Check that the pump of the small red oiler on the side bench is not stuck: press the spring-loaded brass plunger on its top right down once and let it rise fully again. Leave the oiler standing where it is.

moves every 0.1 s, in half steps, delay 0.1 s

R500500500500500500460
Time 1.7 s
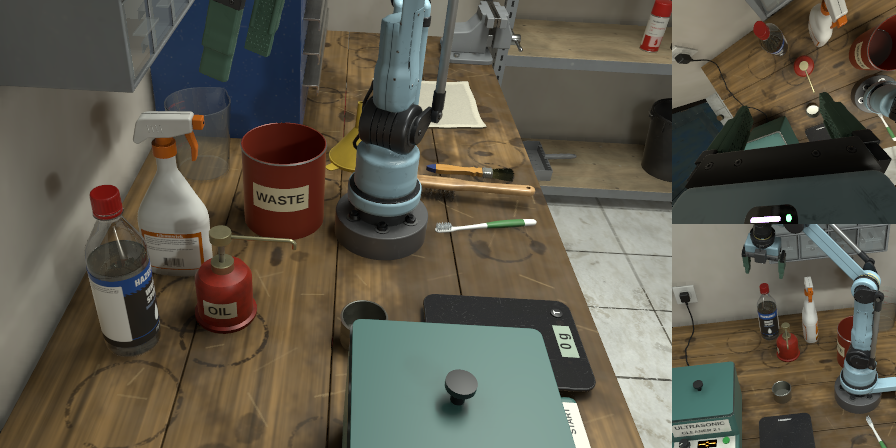C537 R475567408476597495531512594094

R502504500498506498460
R506512502496514496460
R512526504492530494500
R520540505486546490460
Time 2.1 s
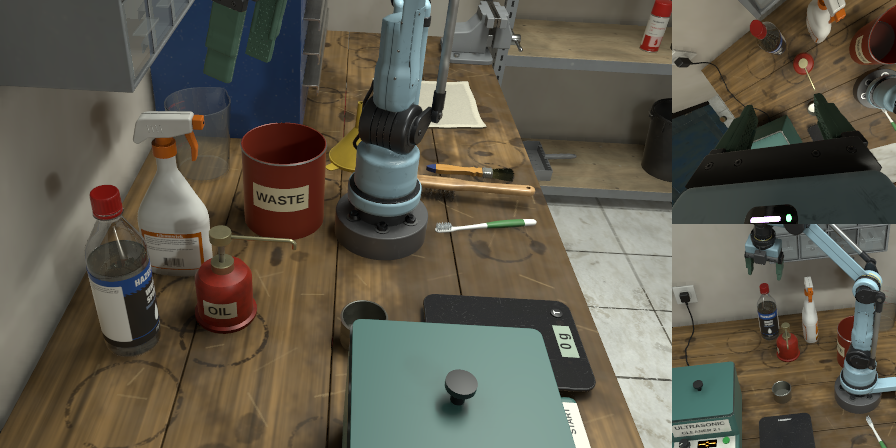C537 R476569409477597495540514590065

R526552505482560485465
R528558507482568483500
R528558507485570482500
R530558507485572482500
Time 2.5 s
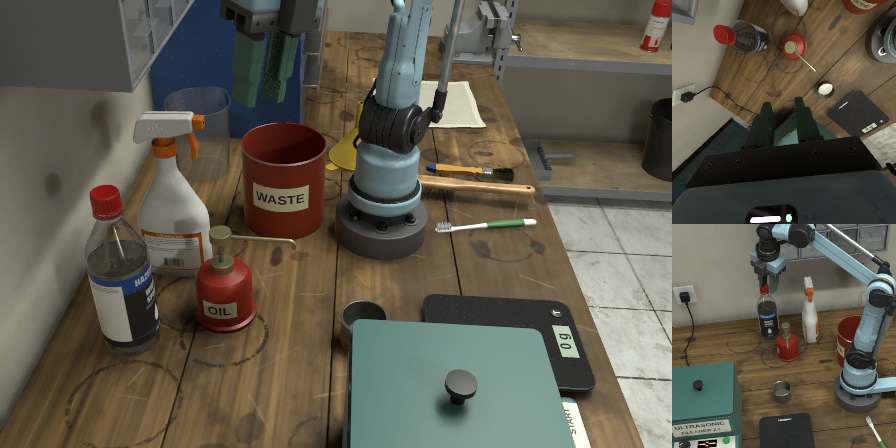C537 R482581410485599492577517562030

R530560507487572480500
R530560507489572480500
R528558507491572480500
R530560507491574478500
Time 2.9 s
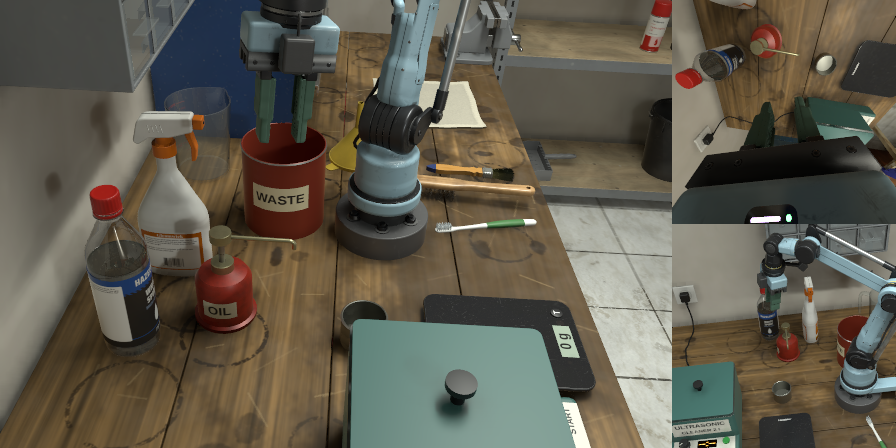C537 R488593411494599489599508515030

R530560507493574478500
R530558507495572478500
R530558507497572476500
R528558507499572476500
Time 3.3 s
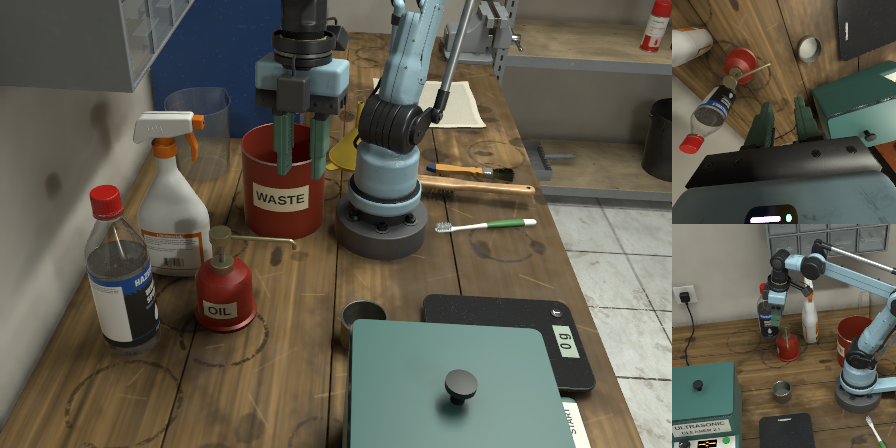C537 R494605413503599485593492464030

R528558507501572476500
R530560507501572476500
R530558509503570474500
R530558509505570474500
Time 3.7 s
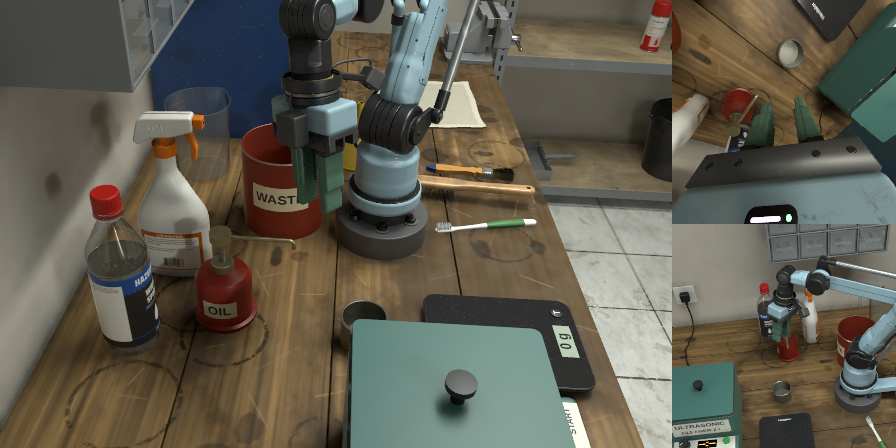C537 R500617414511598482561479424030

R528558507507570474500
R528558507507570472500
R528558507509570472500
R528558507511570472500
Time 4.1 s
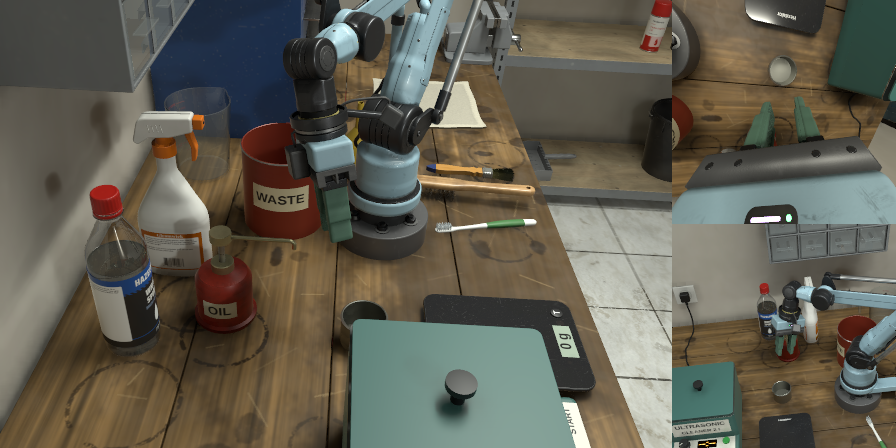C537 R506630416520596479513476404030

R530558507513570472500
R530558507513570470500
R528556507515566470500
R524552507515560472500
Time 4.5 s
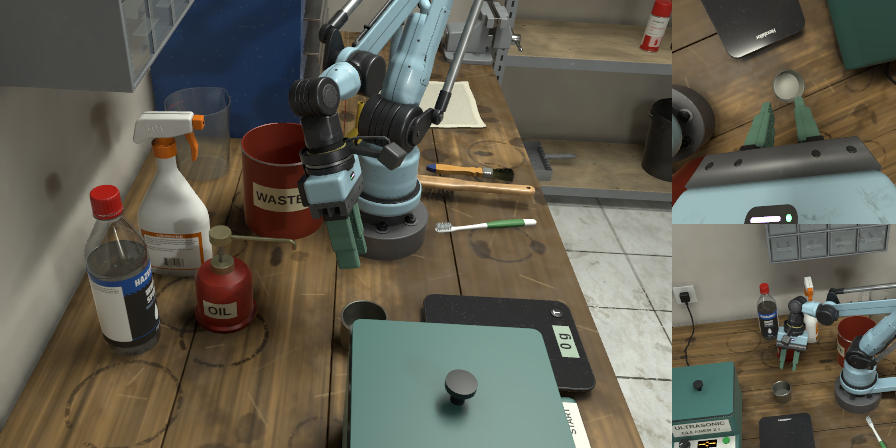C537 R512642417528593476462487408030

R520542505513548476500
R514528504508534484500
R508516502506520492500
hold
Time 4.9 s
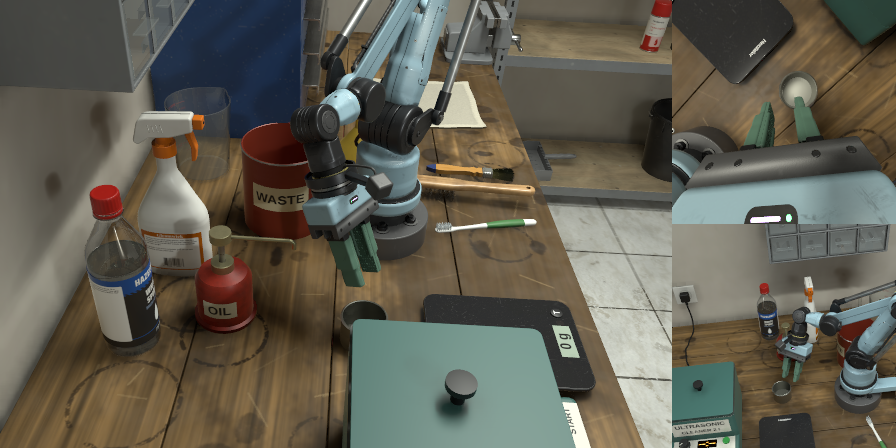C537 R515648418533591474439499421030

hold
R500502498
R504512496
R510524492
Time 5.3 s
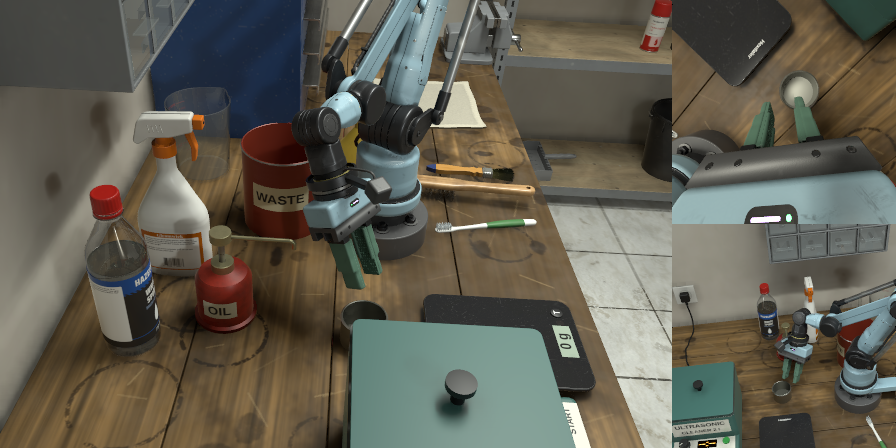C537 R515649418533591474438500421030

R516542488
R520552487
R518548489
R514536490
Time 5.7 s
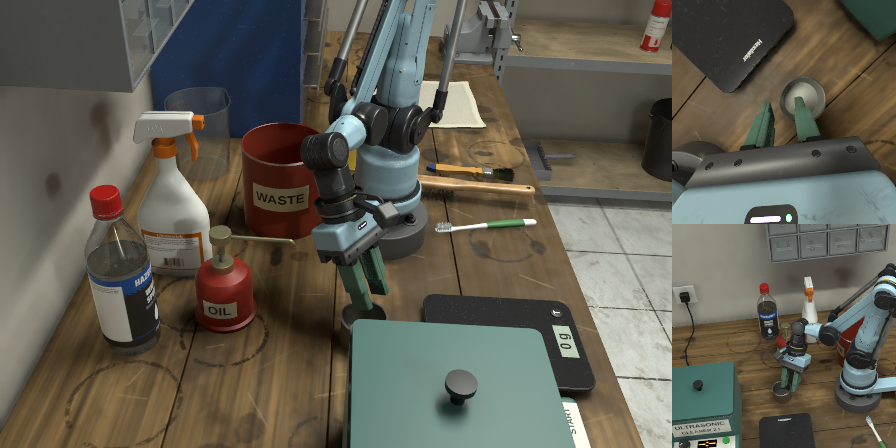C537 R519658415533591474438500421030

R508520494
hold
hold
R498498502500500498470
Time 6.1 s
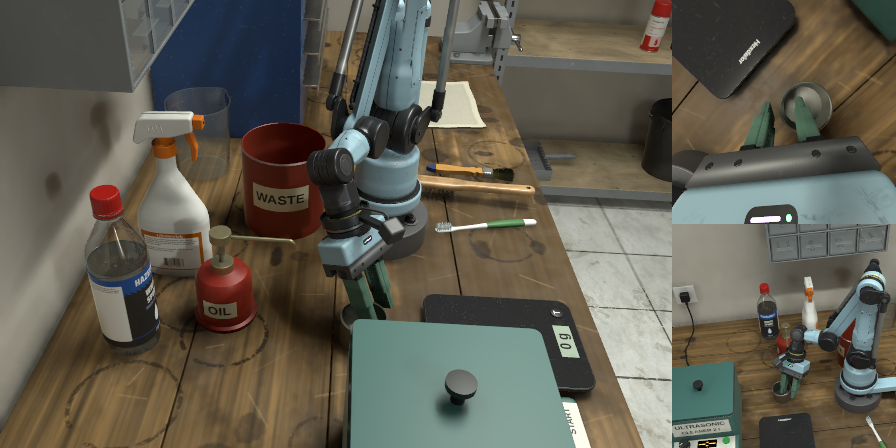C537 R520661414533591474438500421030

hold
R500500500500500500500
hold
hold
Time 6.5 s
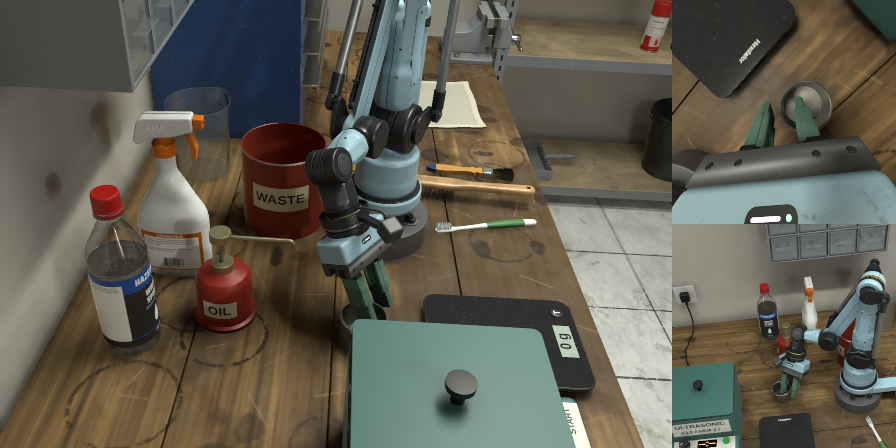C537 R520661414533591474439500421022

hold
hold
hold
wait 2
R496492504
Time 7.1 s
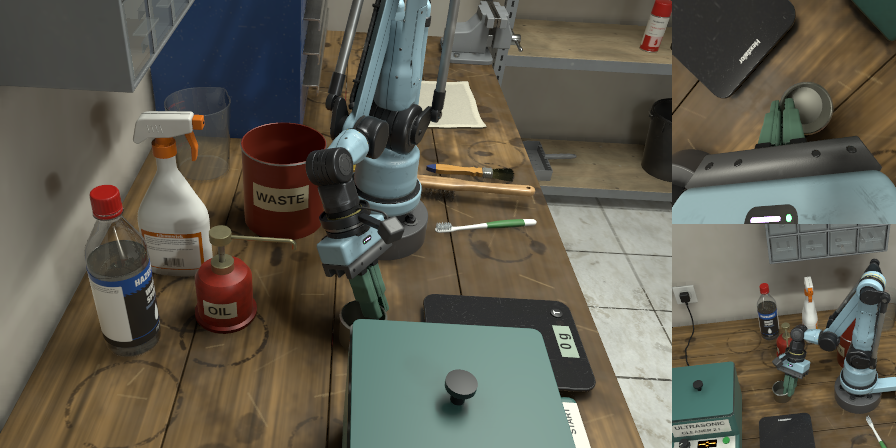C537 R520661414533591474438500421007

R492482510
R481474527500506500500
R473468543500510500500
R464464557500516500500
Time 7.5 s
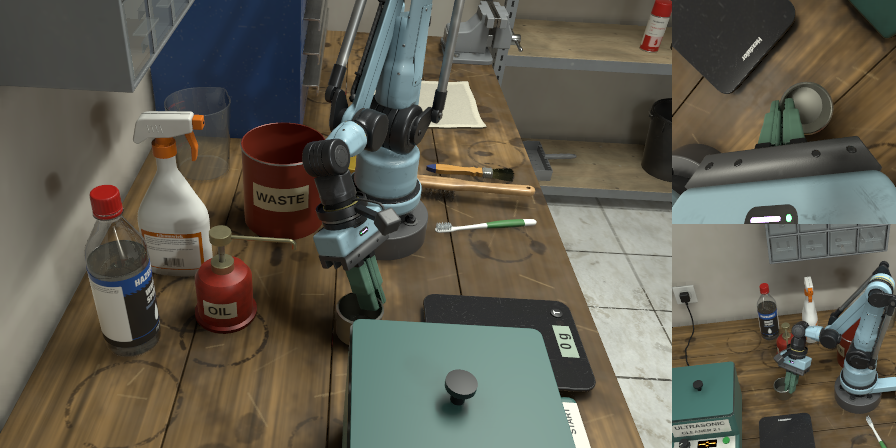C537 R517657418533591473437500423007

R460464563500518500500
R454472559500520500500
R449484549500518500500
R447504524500516502500
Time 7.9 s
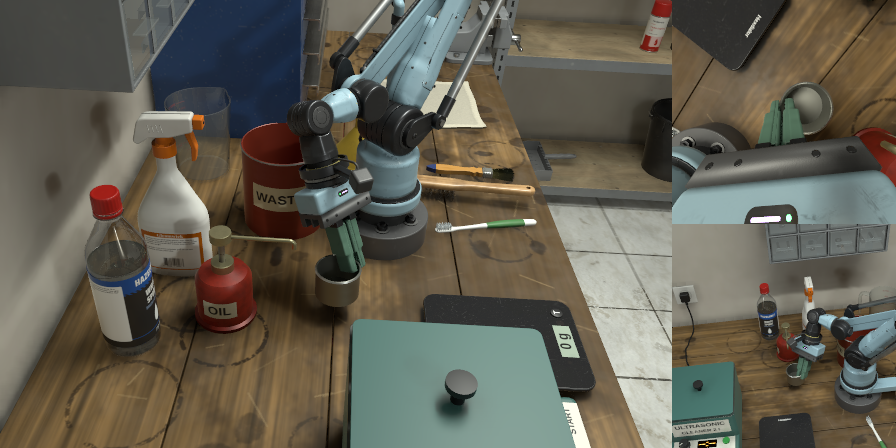C537 R509651430529590469427500431007

R450524499502514502500
R459536479502514500500
R469536471500512500500
R481530475500508500500
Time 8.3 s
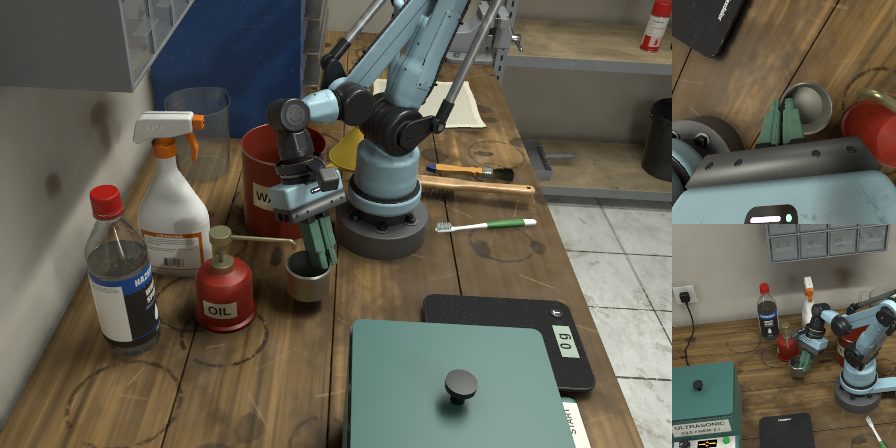C537 R499655429526591467421500439007

R488522486
R494518494
R496516498500500500520
hold
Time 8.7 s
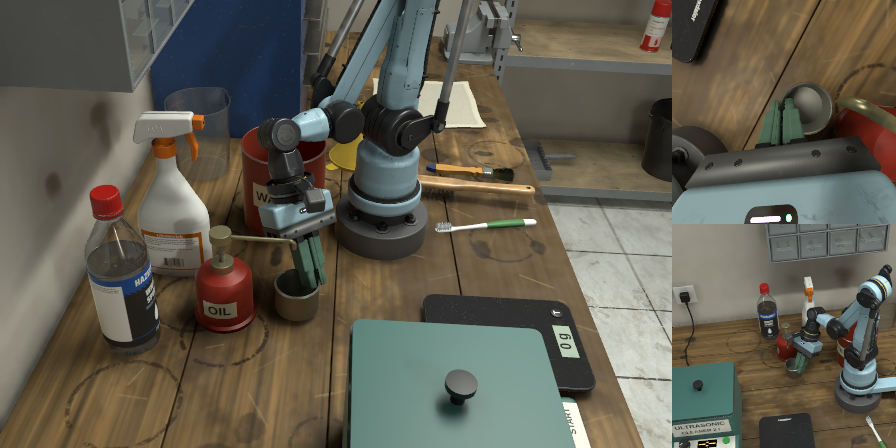C537 R497660427525591466419500441007

R498504500
hold
hold
hold
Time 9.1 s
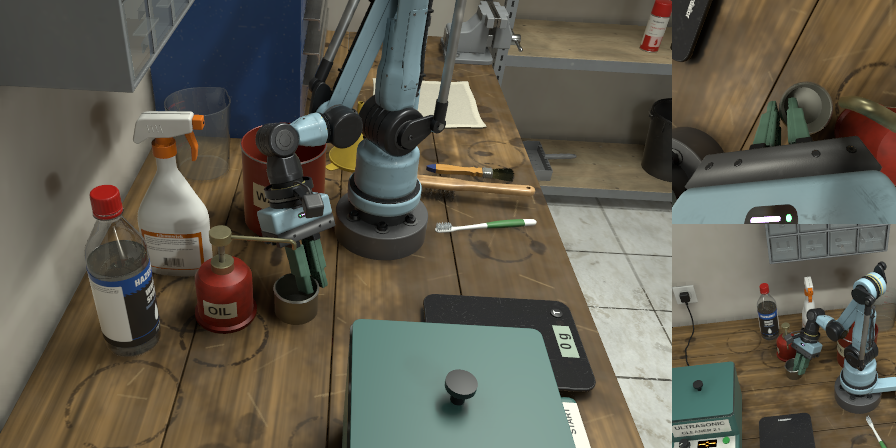C537 R497661426525591466419500441027

hold
hold
R498488504
R492472510
R485450518
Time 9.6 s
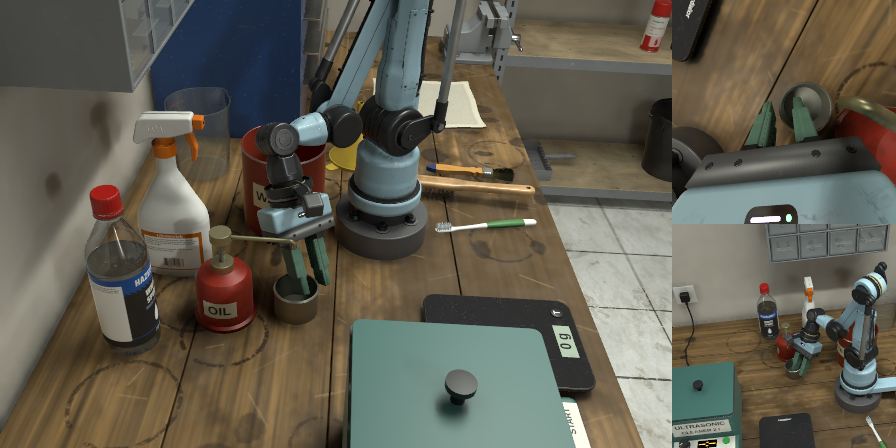C537 R496659427525591466419500441027

R479436521498504500500
R472434513496526502500
R462438503494548502473
R456440495490564500500
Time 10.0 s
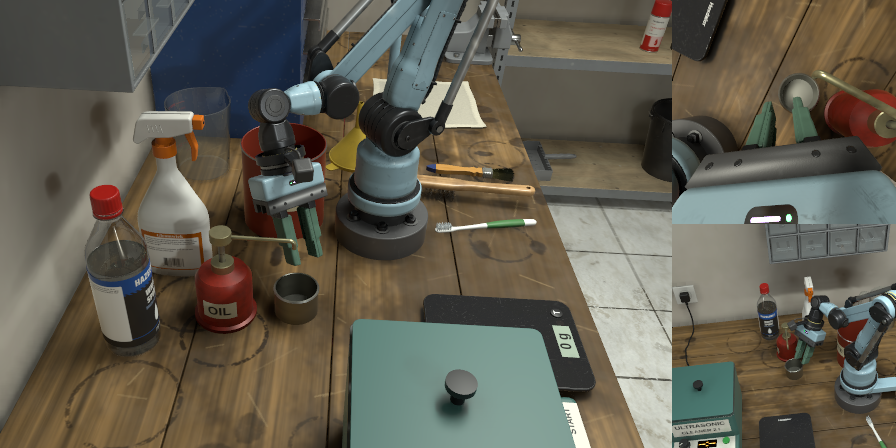C537 R492647430521590462413499450027

R454442493488570500500
R454444493488572500500
R452444493490574500500
R452442493490574500500
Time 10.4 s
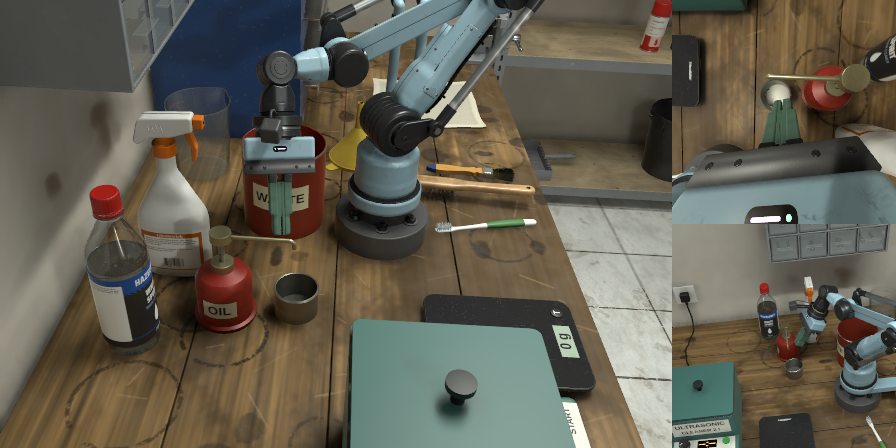C537 R482635429499587450400497496000

R452442495490572502500
R456446497490568502500
R462450497490562500500
R472464495492546500500
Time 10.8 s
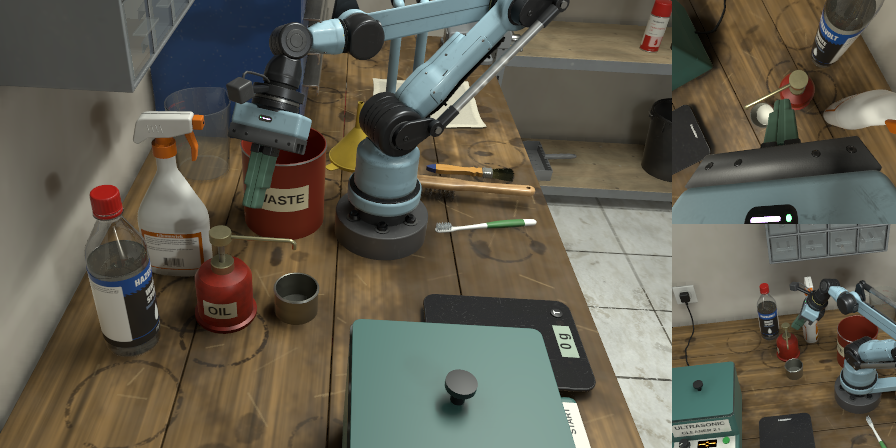C537 R473624428474583451410498544000

R482476497494530500500
R492488498498514500500
hold
R500500500
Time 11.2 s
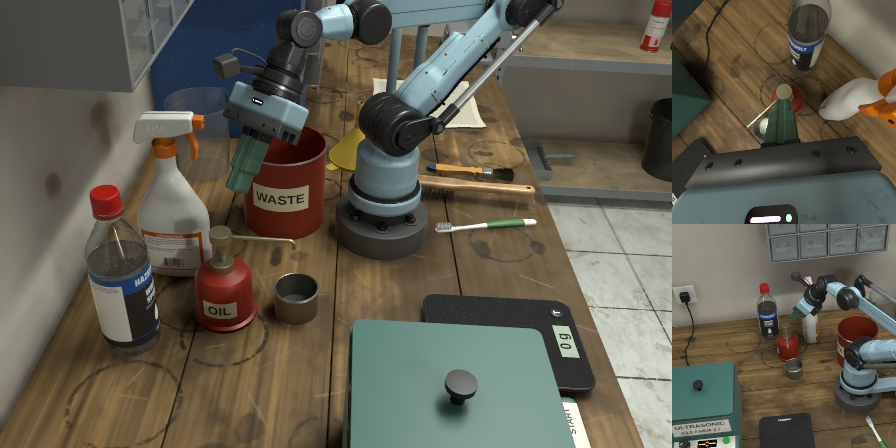C537 R470619428466582454420500560000

hold
hold
hold
R488512484
R475522467
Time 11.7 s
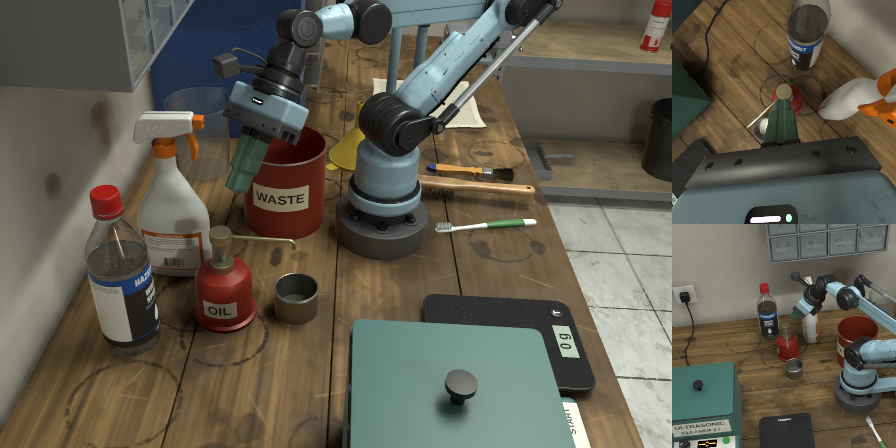C537 R469620427466582454420500560000

R467530457
R469534461
R479534473
R490530486
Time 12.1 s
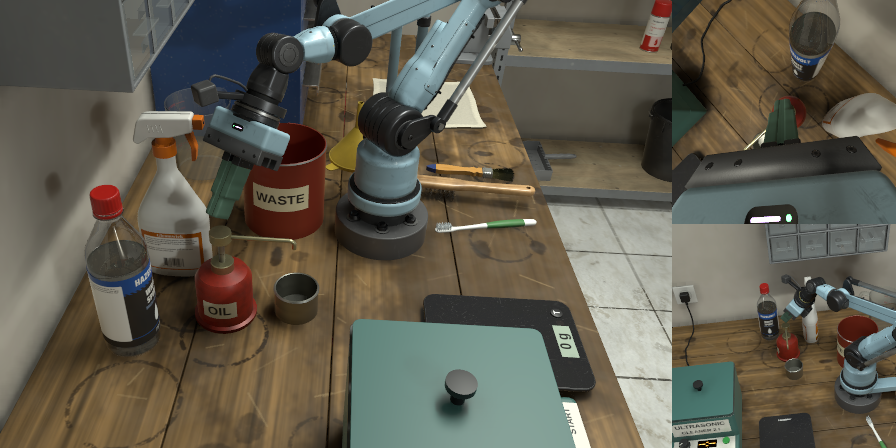C537 R463627419466582454420500560000

R498524496
R500520500
R500518500
R500516500
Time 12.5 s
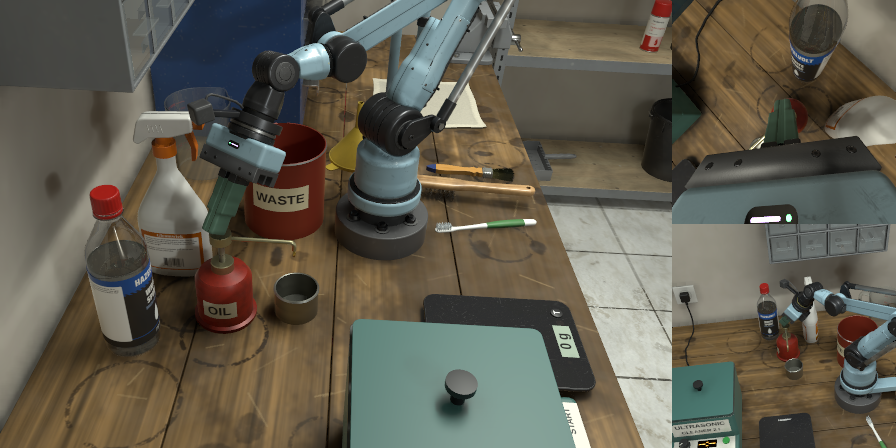C537 R463631419466582454420500560000

R500516500
R500518500
R500518500
R500518500
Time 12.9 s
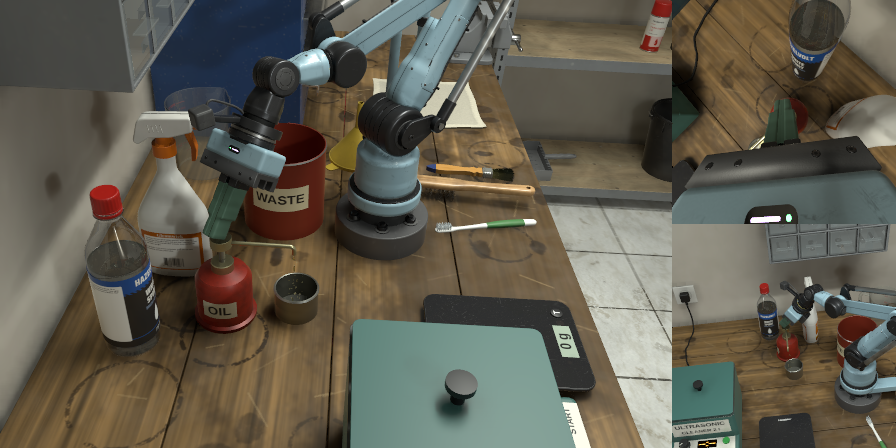C537 R463632419466582454420500560000

R500518500
R500518500
hold
hold
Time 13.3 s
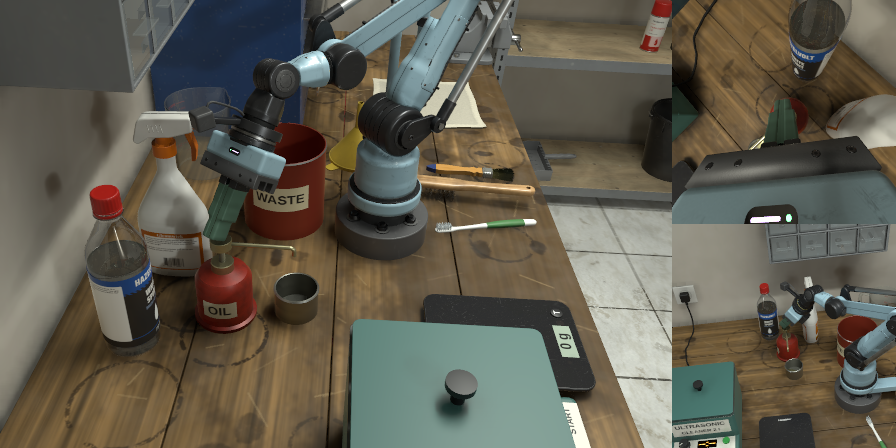C537 R463633419465582454420500560000

hold
hold
hold
R500504500
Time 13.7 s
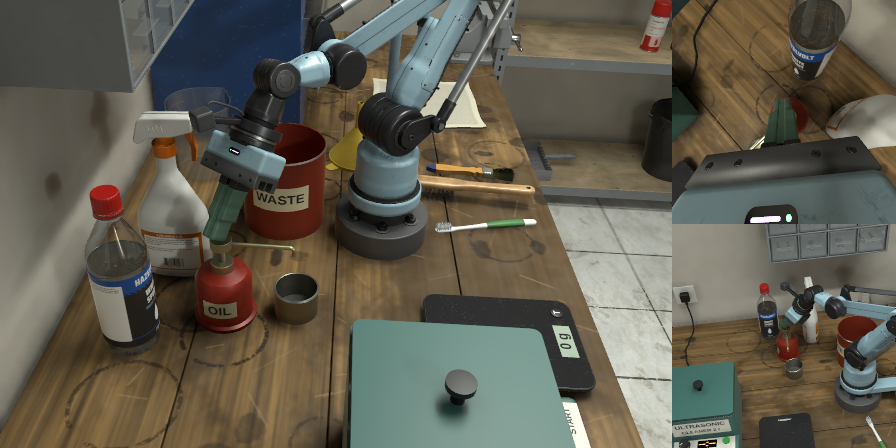C537 R463633419465582454420500560000

R500488500
R502470502
R506460504502498500500
R522466513502482500500
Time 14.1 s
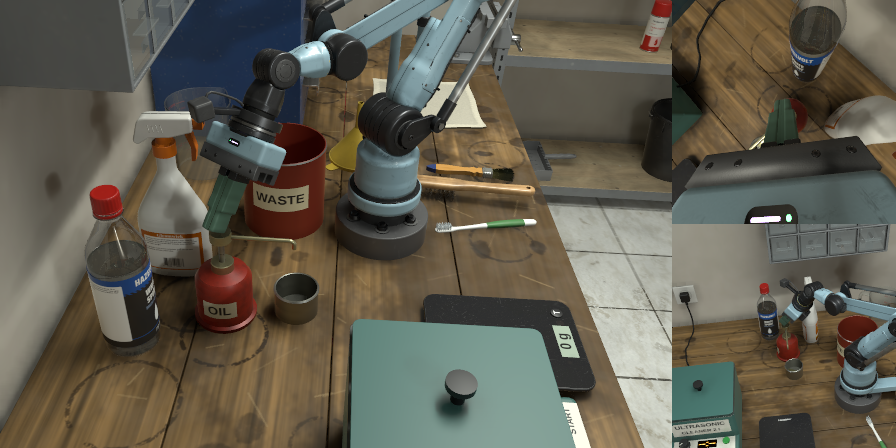C537 R464627419466582454420500560000

R541482523504464500527
R559506532508444500500
R567522534510432500500
R567536532510426500500
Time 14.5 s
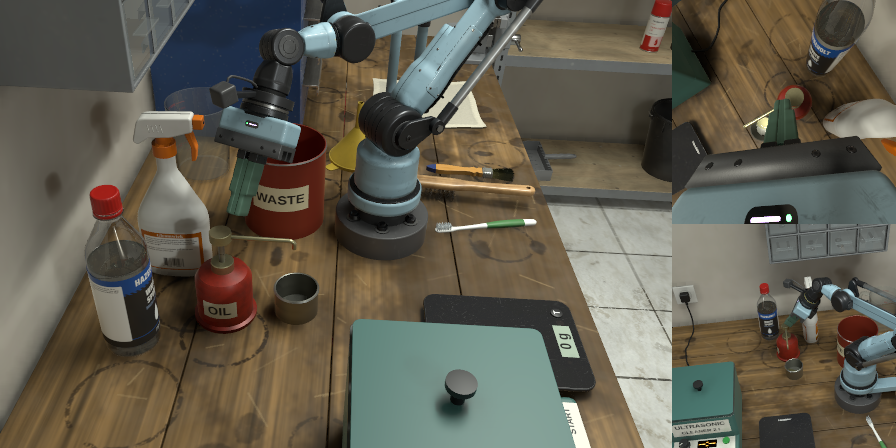C537 R474627425483584449404498529008

R565546530512424500500
R561554526512424500500
R557560522512424498500
R548562515512428498500
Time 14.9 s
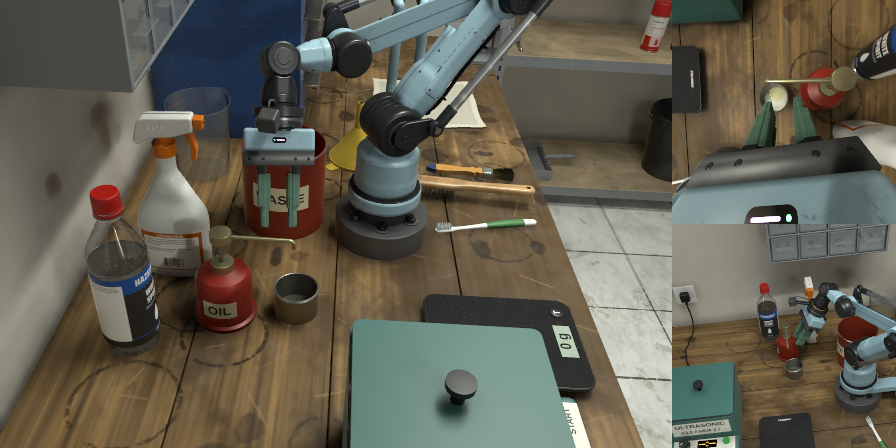C537 R487638430509588454403497477027

R538560509510434500500
R526546505508450500500
R516530504506468500500
R506514502502484500500
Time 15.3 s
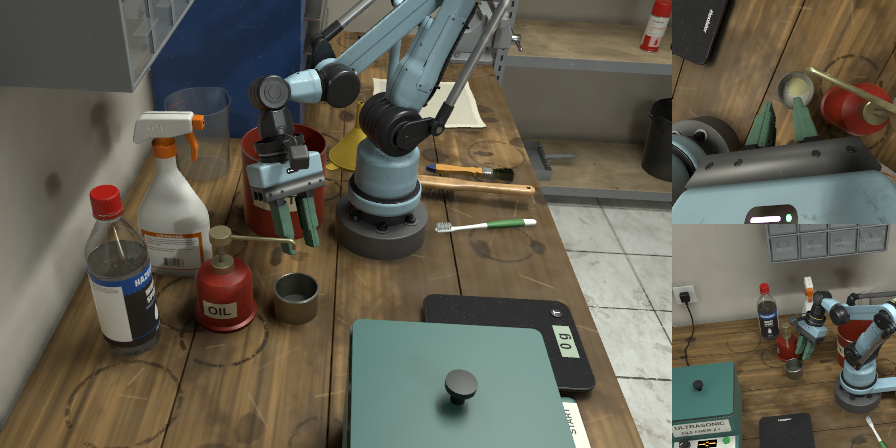C537 R493647431524591465418500443027

hold
R500500500
hold
hold
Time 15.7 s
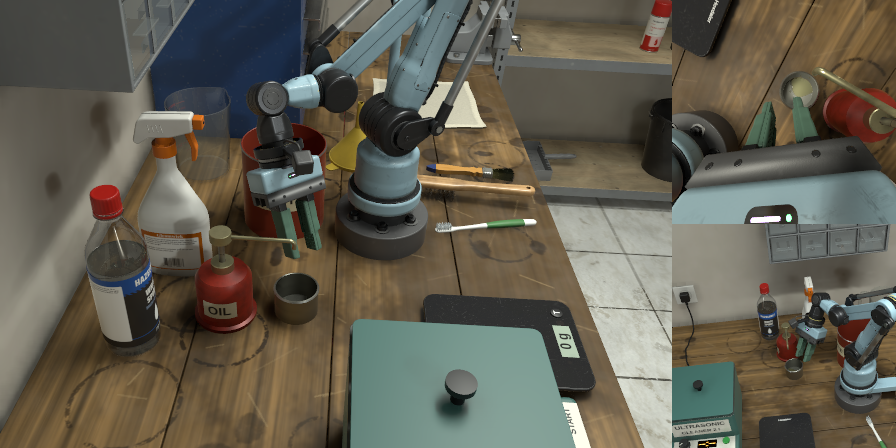C537 R493648431525591465419500441027

R502508496
R504516494
R506528488
R510538484
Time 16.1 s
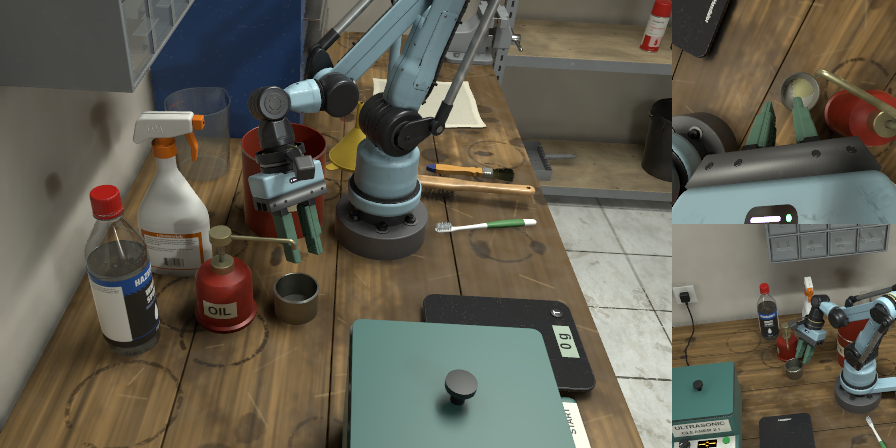C537 R494651430525591465419499441027

R513544482
R512544484
R508534488
R506524492
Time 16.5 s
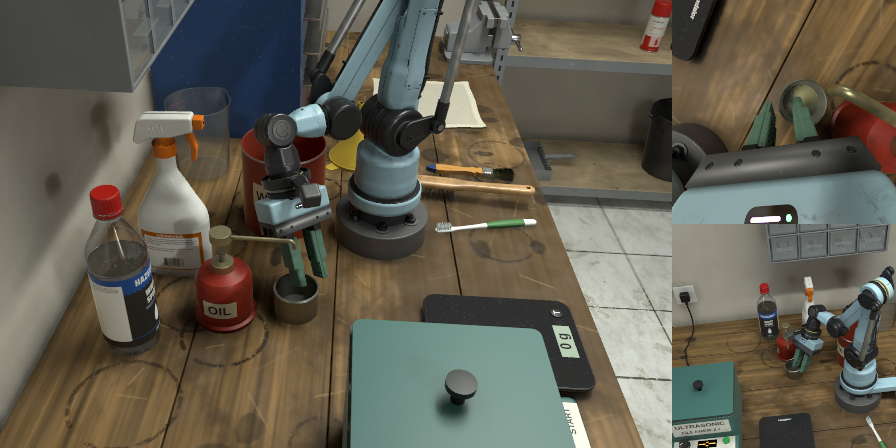C537 R496660427525591465419499441027

R504512496
hold
hold
R500498500500500500473
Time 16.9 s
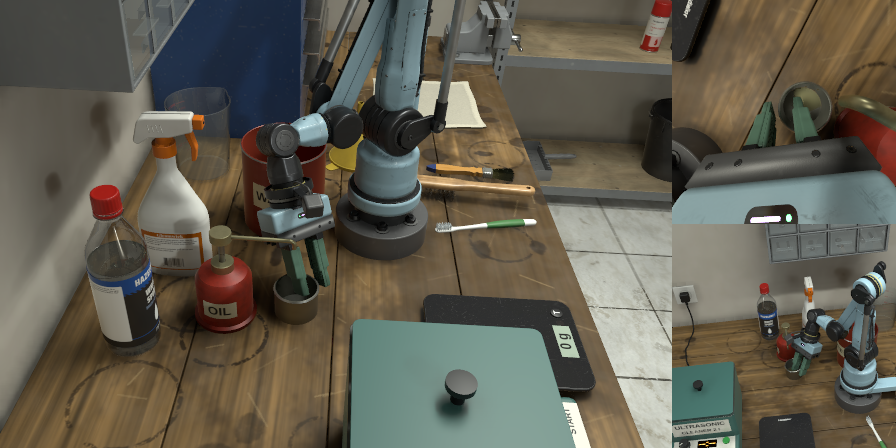C537 R497661426525591465419500441027

hold
R500500500
hold
hold
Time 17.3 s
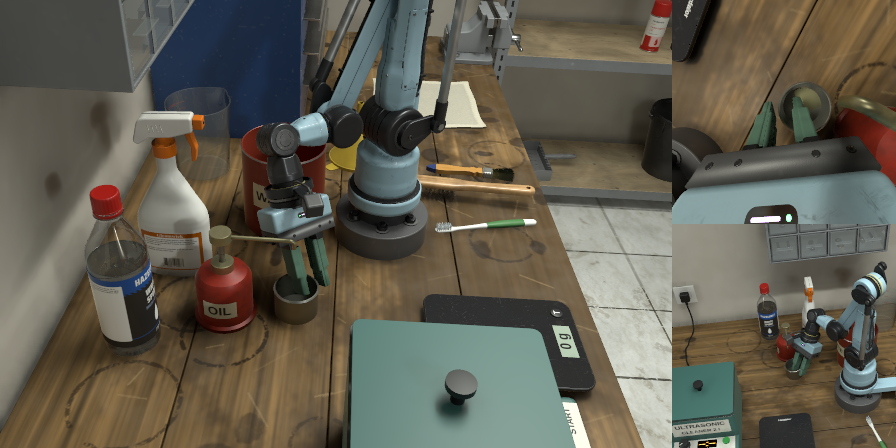C537 R497661426525591465419499441011

hold
hold
hold
hold
